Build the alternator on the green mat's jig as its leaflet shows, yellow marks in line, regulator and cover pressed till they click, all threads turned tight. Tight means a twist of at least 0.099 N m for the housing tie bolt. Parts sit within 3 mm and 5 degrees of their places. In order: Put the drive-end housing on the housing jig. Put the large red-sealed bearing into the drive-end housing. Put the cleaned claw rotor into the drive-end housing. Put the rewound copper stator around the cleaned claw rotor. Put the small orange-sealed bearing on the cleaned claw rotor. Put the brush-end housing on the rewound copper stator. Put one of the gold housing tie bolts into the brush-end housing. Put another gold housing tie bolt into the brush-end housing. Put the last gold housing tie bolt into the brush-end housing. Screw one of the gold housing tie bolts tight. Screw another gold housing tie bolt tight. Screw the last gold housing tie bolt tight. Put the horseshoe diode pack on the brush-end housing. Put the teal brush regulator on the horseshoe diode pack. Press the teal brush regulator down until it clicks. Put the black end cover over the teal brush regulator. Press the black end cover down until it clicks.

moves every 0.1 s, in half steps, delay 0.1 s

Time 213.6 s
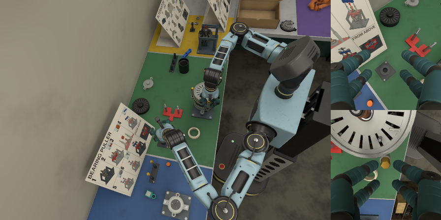C561 R531754395500600491600500495021t519481631i519519631m481518630r481482631e571701464 L464740354461574554581500558047t519532631i519468631m481468631r481532631e526705259

R521498508500360500500
R519498511498360501500
R518500514500362500500
R515500517500362500500
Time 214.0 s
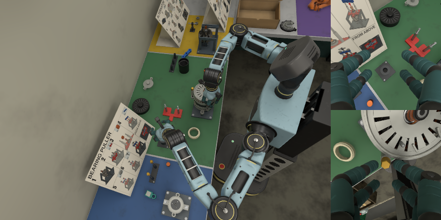C561 R534754396506600494570500571021t519481631i519519631m481518630r481482631e571703464 L464740354461574554581500558047t519532631i519468631m481468631r481532631e526705259

R511500519500360500500
R506500522500360500500
R501502522500360500500t500503500i500496500m500497500r500504500
R499502521500362500500t500504500i500495500
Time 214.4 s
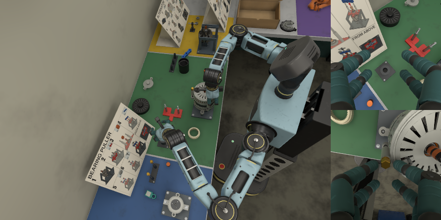C561 R536754399509600500494500600021t519481631i519519631m481518630r481482631e571704464 L464740354461574554581500558047t519532631i519468631m481468631r481532631e526705259

R495502518500366500500m500496500r500504500
R497502512500404500500t500504500i500495500m500497500r500504500
R499502507500448500500i500498500m500496500r500504500
Rt500499500i500501500r500504500
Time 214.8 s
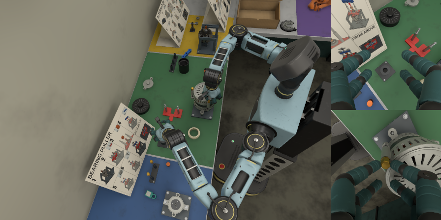C561 R534755402506600506431500573012t519486631i519514631m481514630r481487631e571705464 L464740354461574554581500558047t519532631i519468631m481468631r481532631e526705259

Ri500501500m500496501r500504500
Rr500504500
R503500501500502500500m500496500r500504500
Rm500495500r500504500
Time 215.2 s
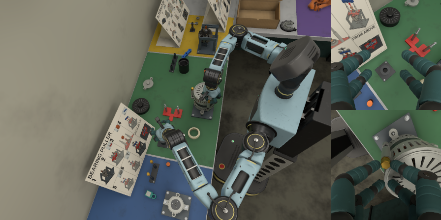C561 R534755402506600506428500570014t519484631i519514631m481510631r481491631e571705464 L464740354461574554581500558047t519532631i519468631m481468631r481532631e526705259

R504500498500508500500t500499500m500495500r500504500
R506500495500542500500t500502499i500496498m500496498r500503498e500494500
R510500489500584500500t500508497i500487495m500488493r500512494
R510500484500618500500t500514494i500478490m500480488r500520488
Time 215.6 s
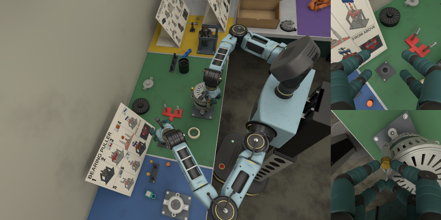C561 R535755402507600505439500579013t519485630i519514630m481507631r481494631e571704464 L464740354461574554581500558047t519532631i519468631m481468631r481532631e526705259

R509500482500632500500t500514494i500477488m500479487r500521487
R506498480500638500500i500478489m500480488
R501498479500638500500r500520488
R498498481500640500500
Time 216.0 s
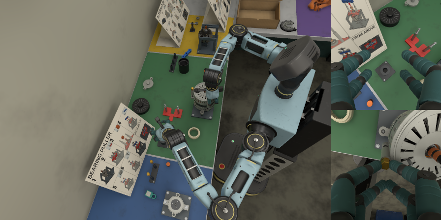C561 R536755398509600499513500599009t518487629i519512630m481505630r481495630e571704464 L464740354461574554581500558047t519532631i519468631m481468631r481532631e526705259

R492498484500640500500
R489498485501640502500
R486498489501638502500
R483498492501638502500
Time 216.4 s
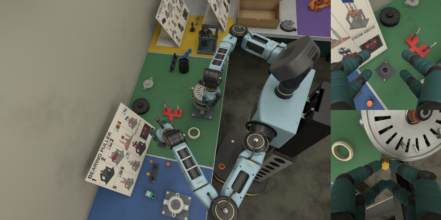C561 R534755395505600493582500557009t518487629i519512630m481505630r481495630e571704464 L464740354461574554581500558047t519532631i519468631m481468631r481532631e526705259

R483498497498640501500
R483498501498640501500e504484503
R483498506500640500500
R485498510500638500500
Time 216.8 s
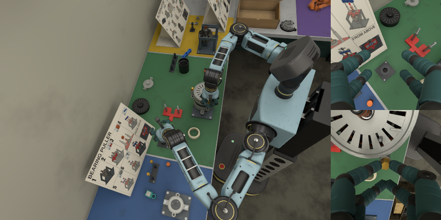C561 R530755394498600491597500477009t518487629i519512630m481505630r481495630e571702464 L464740354461574554581500558047t519532631i519468631m481468631r481532631e526705259

R486498513501638502500
R491498518501640502500
R492498519500640500500
R497498521500640500500
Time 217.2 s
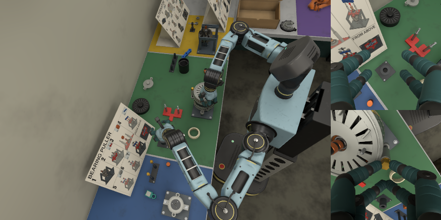C561 R527755397492600496548500412009t518487629i519512630m481505630r481495630e571700464 L464740354461574554581500558047t519532631i519468631m481468631r481532631e526705259

R501498522500634500500t500510496i500482492m500484491r500516491
R503496516500596500500t500504499i500493497m500494497r500506497
R504496509500552500500t500499500i500501500m500501500r500499500
R504496505t500497500i500503500m500503500r500497500
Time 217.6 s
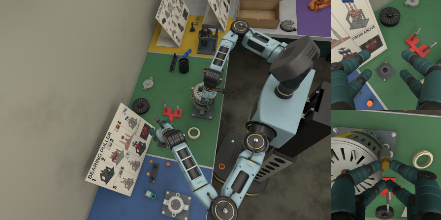C561 R527755400492600502480500402010t518486630i519513630m481506630r481494630e571698464 L464740354461574554581500558047t519532631i519468631m481468631r481532631e526705259

Rt500496500i500503500m500504500r500496500
hold
Rt500501500
Rt500502500m500505500r500495500
Rt500500501i500501500m500507501r500492501
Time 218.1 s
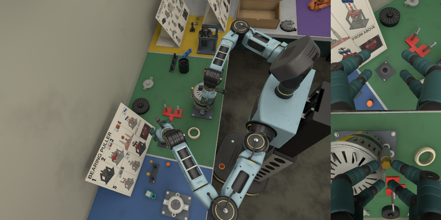C561 R527755400492600502476500403017t518483630i519516631m481510630r481490630e571698464 L464740354461574554581500558047t519532631i519468631m481468631r481532631e526705259

R503498496500478500500t500498501m500507501
R502496490500434500500i500502501r500495501
R504496485500392500500i500501500
R507496481500368500500t500499500i500501500
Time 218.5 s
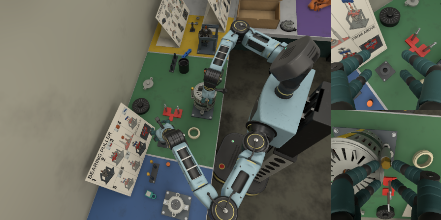C561 R527754399492600501489500401018t518483631i519517631m481517631r481483631e571698464 L464740354461574554581500558047t519532631i519468631m481468631r481532631e526705259

R511498481500358500500m500501500r500499500
R514500482500356500500
R517500485498356501500
R520498491498358501500
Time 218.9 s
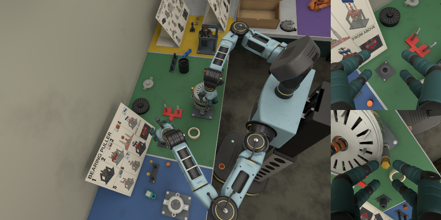C561 R528754396494600495565500424020t518482631i519518631m481518631r481482631e571700464 L464740354461574554581500558047t519532631i519468631m481468631r481532631e526705259

R522500496500358500500
R524500500500356500500
R523498502500356500500
R523498507500356500500
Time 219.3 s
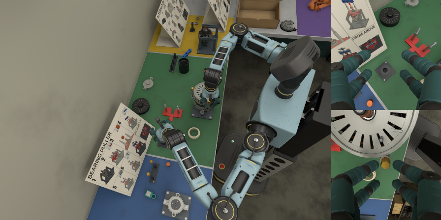C561 R531754395500600492600500500020t518482631i519518631m481518631r481482631e571703464 L464740354461574554581500558047t519532631i519468631m481468631r481532631e526705259

R520500510498356501500
R518502516500356500500
R515502517500358500500t500504500i500496500m500495500r500505500e500498500
R511504519500358500500
